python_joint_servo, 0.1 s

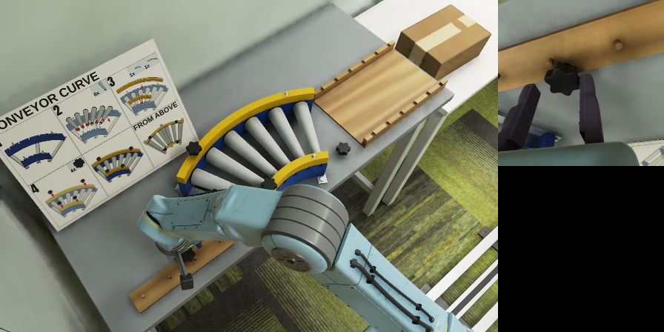R joints -25 42 2 93 -15 52 18, 557 247 39, 0 0 -100, 7 100 0, 45. Torso joints 504. Base. Camera 194 335 993, 40 -32 -86, -62 -78 0
arm.servo_j([-0.442, 0.733, 0.028, 1.632, -0.261, 0.903, 0.316])
arm.gripper.move(0.045)
torso.move(0.504)
base.move(0.000, 0.000, 0.000)

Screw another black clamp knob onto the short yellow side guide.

arm.servo_j([-0.442, 0.753, 0.026, 1.634, -0.259, 0.885, 0.322])
arm.gripper.move(0.005)
